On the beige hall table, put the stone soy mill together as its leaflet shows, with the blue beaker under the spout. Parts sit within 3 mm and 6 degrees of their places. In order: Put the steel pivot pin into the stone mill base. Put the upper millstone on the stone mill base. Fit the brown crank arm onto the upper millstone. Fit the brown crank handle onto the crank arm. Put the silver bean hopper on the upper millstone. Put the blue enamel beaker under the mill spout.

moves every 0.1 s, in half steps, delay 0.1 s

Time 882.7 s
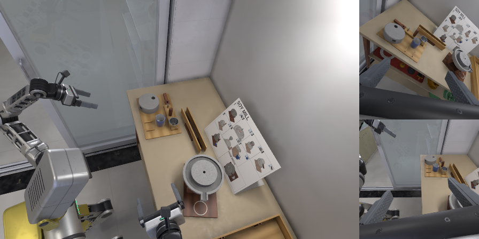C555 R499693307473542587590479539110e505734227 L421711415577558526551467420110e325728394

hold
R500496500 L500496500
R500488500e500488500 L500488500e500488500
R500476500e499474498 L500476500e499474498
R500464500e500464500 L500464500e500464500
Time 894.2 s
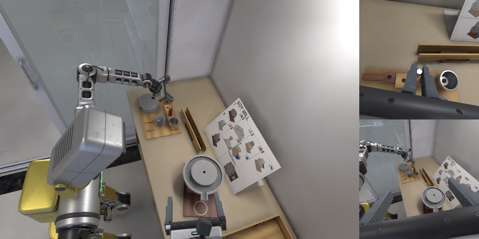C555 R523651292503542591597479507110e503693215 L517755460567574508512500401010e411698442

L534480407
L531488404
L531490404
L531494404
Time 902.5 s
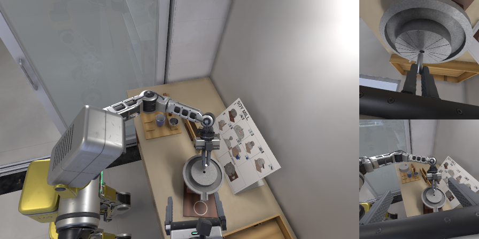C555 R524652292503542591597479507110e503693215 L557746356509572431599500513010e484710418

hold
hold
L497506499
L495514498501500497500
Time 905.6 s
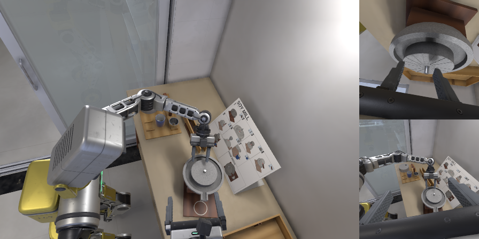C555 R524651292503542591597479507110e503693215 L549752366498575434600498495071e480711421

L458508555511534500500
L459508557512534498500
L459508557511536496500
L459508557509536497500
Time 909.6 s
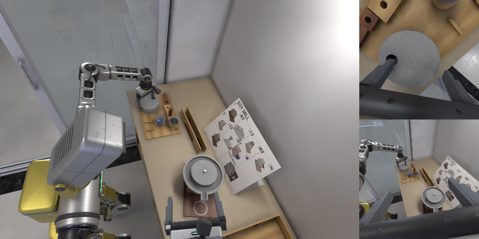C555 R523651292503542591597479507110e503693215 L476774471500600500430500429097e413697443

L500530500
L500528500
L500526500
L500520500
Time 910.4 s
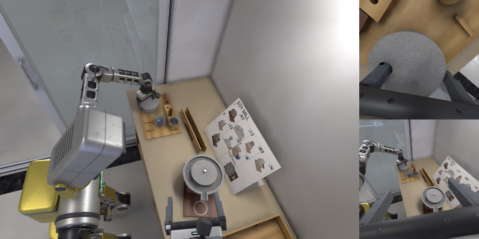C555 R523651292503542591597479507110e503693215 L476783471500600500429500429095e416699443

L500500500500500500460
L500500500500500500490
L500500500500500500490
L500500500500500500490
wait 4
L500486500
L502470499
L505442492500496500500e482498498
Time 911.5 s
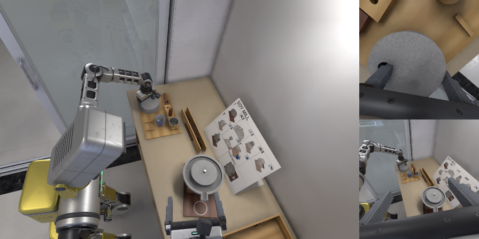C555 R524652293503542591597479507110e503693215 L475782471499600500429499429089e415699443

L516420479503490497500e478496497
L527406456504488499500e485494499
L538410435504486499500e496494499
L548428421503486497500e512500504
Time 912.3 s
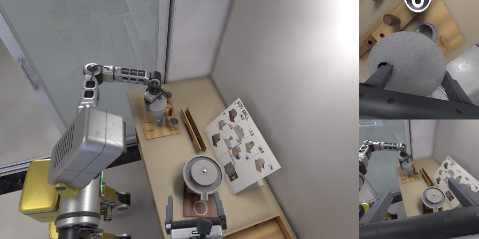C555 R524651293503542591597479507110e503693215 L491757446497600501445499417089e422699444

L555458410501486497500
L557460409502486499500
L557462409502486499500
L557464409503486497500e583496487
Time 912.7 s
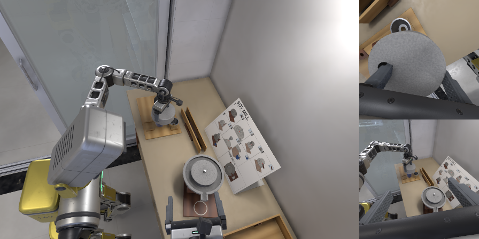C555 R524652293503542591597479507110e503693215 L504750426496600500455499411089e438701443

L557466409503486497500e583492483
L557466411501486497500e586498473
L557470411502486499500e587496469
L559472411501486497500e588492460
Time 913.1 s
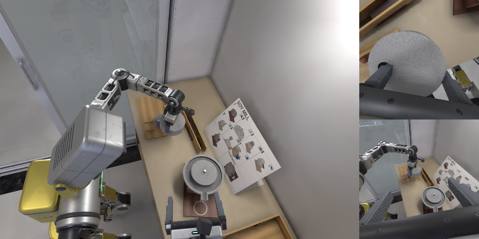C555 R524652292503542591597479507110e503692215 L517745406497600500465499406089e457700438

L559472411501486497500e585492452
L559474411501486497500e584492449
L559478411503486497500e578492440
L559482411503486497500e574490433
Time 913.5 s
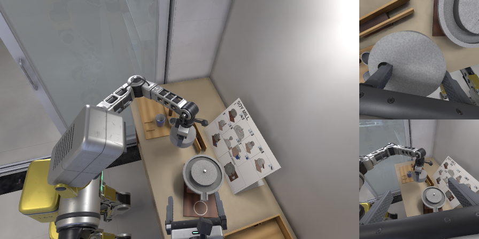C555 R524652292503542591597479507110e503693215 L530742387497600500476499403089e476700426

L559484411501486497500e571488426
L559488409501486497500e563490422
L557490409501486497500e559484415
L556492414503486497500
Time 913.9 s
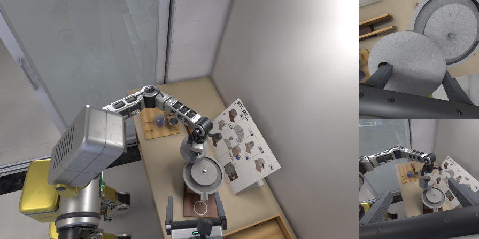C555 R524652292503542591597479507110e503692215 L543741369498600499486499401089e488699414

L554494419503486497500
L543496436501490497500
L528496454501492497500
L513492478503496497500
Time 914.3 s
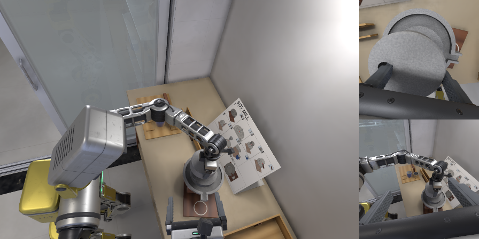C555 R524652292503542591597479507110e503693215 L554743351499600499496499400089e498697395

hold
L499488504
hold
hold
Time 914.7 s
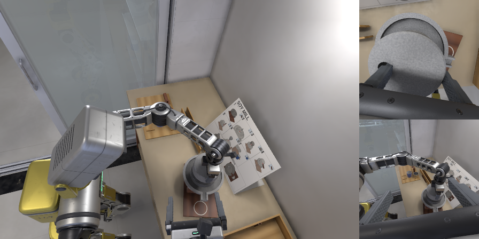C555 R524652292503542591597479507110e503693215 L556743349500600499498499400089e499697392

hold
hold
L496486501
L498486501504500499500
hold
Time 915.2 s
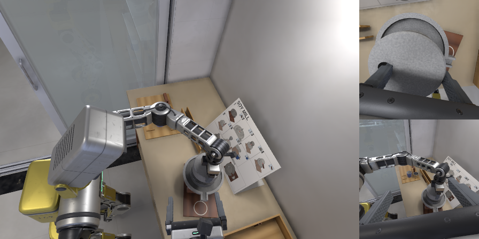C555 R524652292503542591597479507110e503693215 L556743349500600500498500400089e499697392

hold
hold
L497496499503500501500
L496504499
L496512499
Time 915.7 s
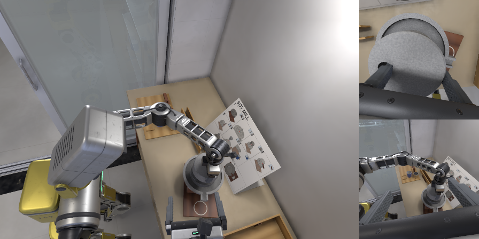C555 R524652292503542591597479507110e503693215 L556745349500600500498500400089e499698392

L498512501
L497508499
L497502499
L498496501
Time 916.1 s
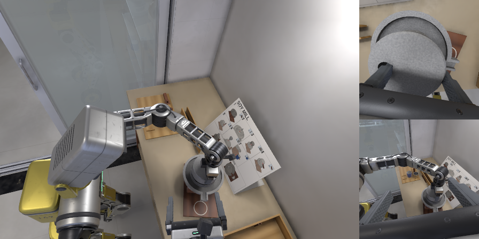C555 R524652292503542591597479507110e503693215 L556749348500600500498500400089e499700392

hold
hold
hold
L499492498
L499494498
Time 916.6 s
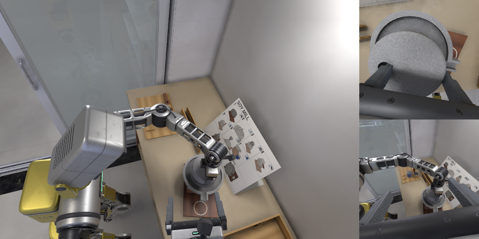C555 R524652292503542591597479507110e503693215 L556750349500600500498500400089e499700392

L497496499
L497496499
L498494501
hold
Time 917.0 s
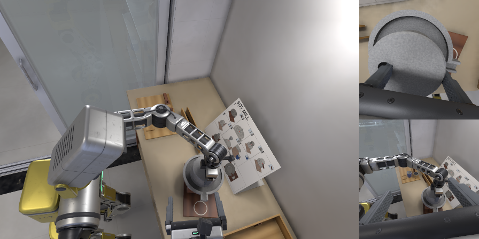C555 R524652292503542591597479507110e503693215 L556751348500600500498500400089e499701392

hold
L498502501500498500510
L498502501500498500506
hold
hold
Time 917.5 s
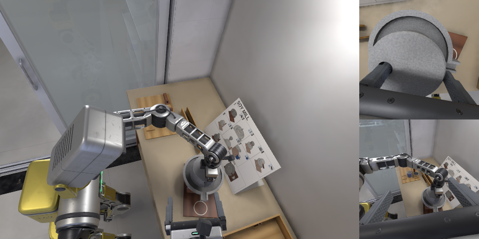C555 R523651292503542591597479507110e503693215 L556751348500600500499500400095e499701392

L500484500
L500448500
L492438518500494500500
L481462554500480500500
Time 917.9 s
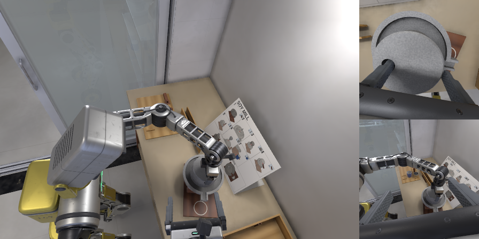C555 R524652292503542591597479507110e503693215 L556743349500600500499500400095e498697393

L474484582500470500460
L469490592500466500460
L468492594501464502460
L466496595501464502481
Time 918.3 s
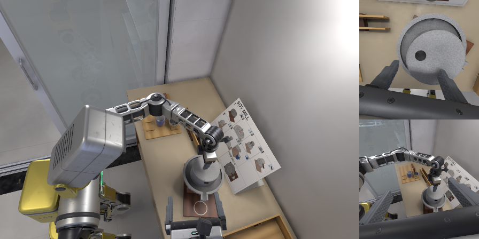C555 R524652292503542591597479507110e503693215 L550739367501600500523500403053e490696410

L466500595500464500500
L468504594500464500500
L468506594500466500500
L468510594500466500500
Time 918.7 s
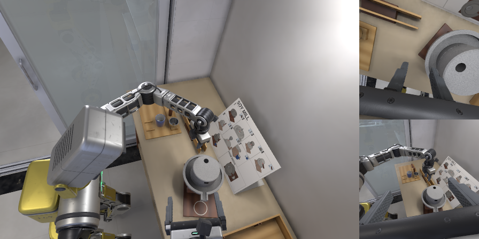C555 R523652292503542591597479507110e503693215 L542740388501600500549500413043e478698424

L468512594500464500500
L467514593501464502500
L467518593501464502500
L467524593502464499500
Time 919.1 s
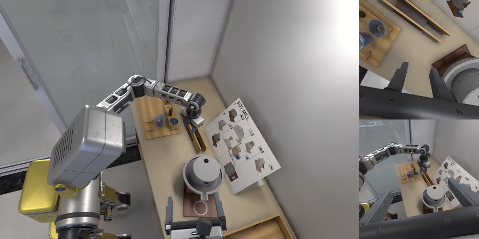C555 R523652292503542591597479507110e503693215 L534743409500600500571500429043e466700434

L467526593502466499500
L467528591500466500500
L469532590500464500500
L469536590502464499500
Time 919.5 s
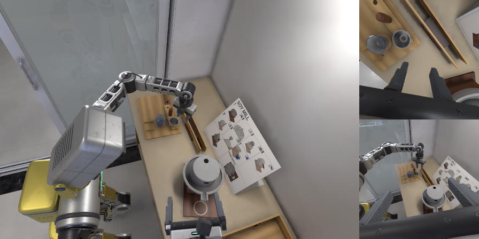C555 R523652292503542591597479507110e503693215 L528748427501600501585500448043e457701438

L470540587502464499500
L471542585502464499500
L471544585502464499500
L471548585500466500500
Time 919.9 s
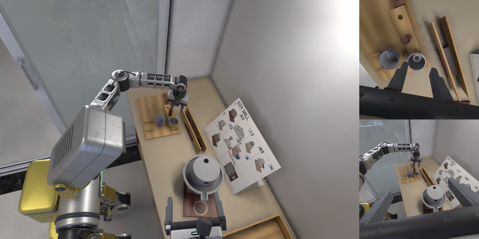C555 R523652292503542591597479507110e503693215 L520758448501600502597500477043e447704442

L471550585500466500500
L473550584503464501500
L475548583503464501500
L477548585502464499500
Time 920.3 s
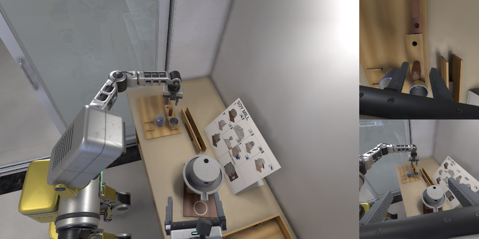C555 R523651292503542591597479507110e503693215 L513769467499600502600500505043e446706441

L479544578502468499500
L483534564502474499500
L491520539502484499500
L497508516
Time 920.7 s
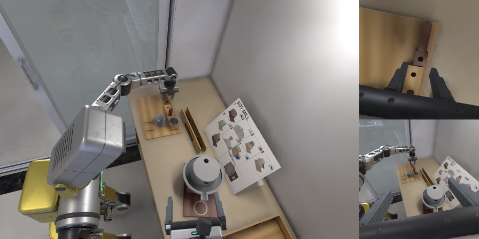C555 R524652292503542591597479507110e503693215 L508778483499600503596500527043e452710439

hold
hold
hold
hold
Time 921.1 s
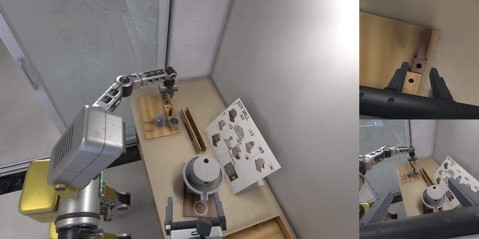C555 R523652292503542591597479507110e503693215 L508778484499600503596500528043e452710439

L502500499
hold
L502502499
hold
L502500499
hold
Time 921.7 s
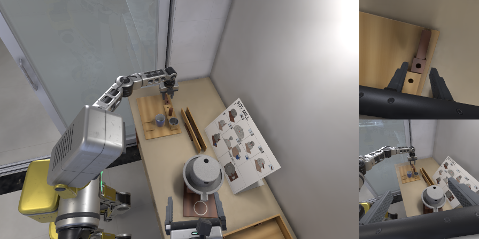C555 R523652292503542591597479507110e503693215 L508779484499600503596500528043e453710439

L500508500
L500524500
L502532499
L501532502
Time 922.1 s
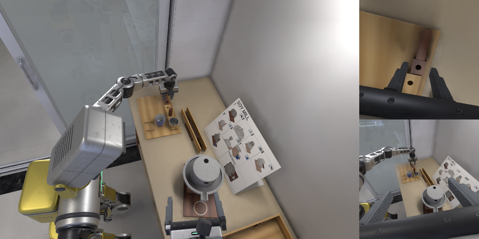C555 R524652292503542591597479507110e503693215 L509783484499600503596500528043e454712438

L500530500
L500526500
L500518500
L500508500
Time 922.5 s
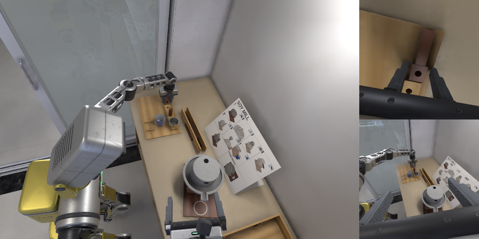C555 R524652292503542591597479507110e503693215 L509788484499600503596500528043e456715437

hold
hold
L500500500500500500460
L500500500500500500460
L500500500500500500465
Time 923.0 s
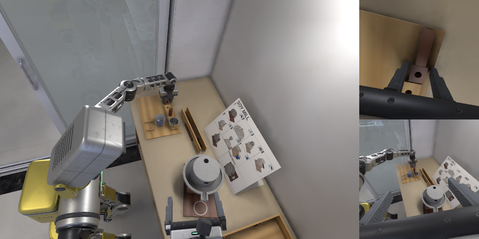C555 R523652292503542591597479507110e503693215 L509789484499600503596500528029e456715437

hold
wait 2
L500490500
L501476497
L502452489
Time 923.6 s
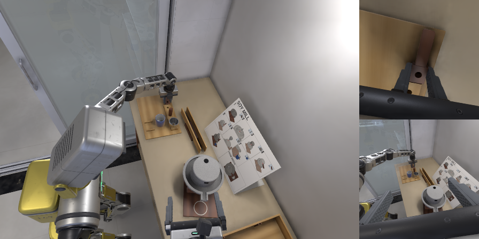C555 R524652292503542591597479507110e503693215 L508787484499600503596500528029e455714437

L506430475498502501500e468460518
L510422452498504501500
L513426429498506501500
L514436416500506500500
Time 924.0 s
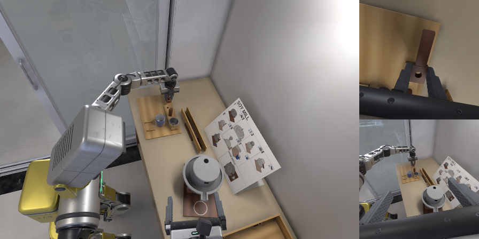C555 R523652292503542591597479507110e503693215 L510772476499600503597500526029e447706441

L516444407500504500500
L515454401498504501500
L514462397498504501500
L511468396498504501500
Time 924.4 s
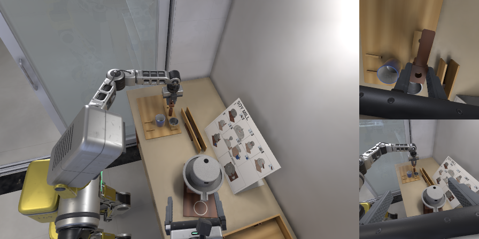C555 R523652292503542591597479507110e503693215 L514760455500600503597500522029e443703443

L511472394498506501500
L513478393500506500500
L512482392500504500500
L510486392500504500500e535492492
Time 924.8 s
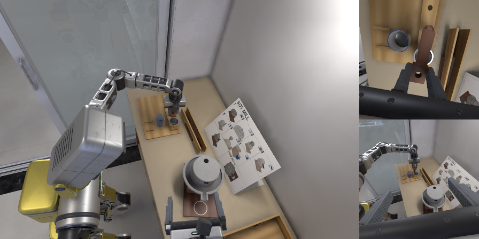C555 R523652292503542591597479507110e503693215 L517755432500600504598499519029e447703442

L510488392501504502500e540492488
L510490392501504502500
L508494391501506502500
L508496391500506500500
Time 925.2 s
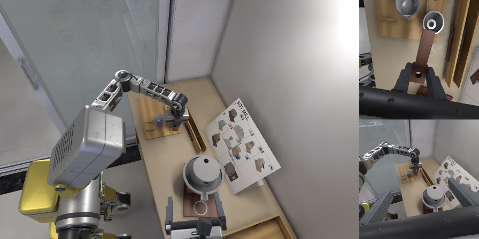C555 R524651292503542591597479507110e503693215 L519752407499600505599500515029e458702438

L510496392502504499500
L510498392503504501500
L510500392503506501500
L513502393502506499500
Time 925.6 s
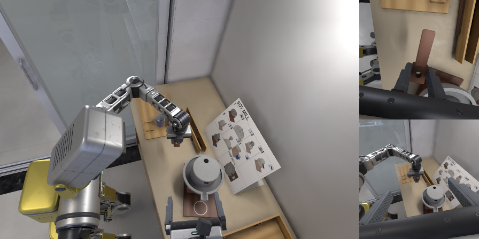C555 R524652292503542591597479507110e503693215 L522752383499600507599500512029e473703429

L513504393502504499500
L513506393503504501500
L515506393504506501500
L519506393504506499500e558496413
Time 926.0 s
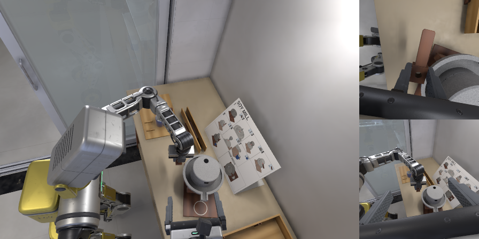C555 R523652292503542591597479507110e503693215 L524752362499600509600500508029e485704417

L522508394504504499500e552494407
L527508397504504499500
L531508397504506499500
L541506402504506499500
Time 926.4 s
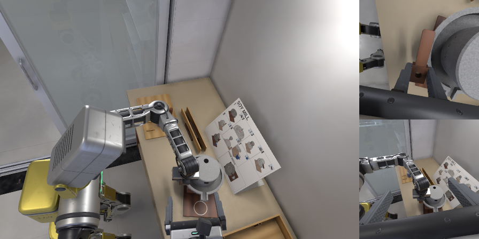C555 R524652292503542591597479507110e503693215 L531754336499599513600500504029e499703390

L552506409504504501500
L564502430504504499500
L576496451504506499500
L578490474504504499500
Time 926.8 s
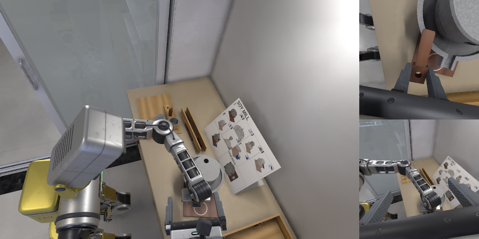C555 R524652292503542591597479507110e503693215 L541755319499599516600501501029e502702371

L571488496503504497500
L550490508
L524494508
hold
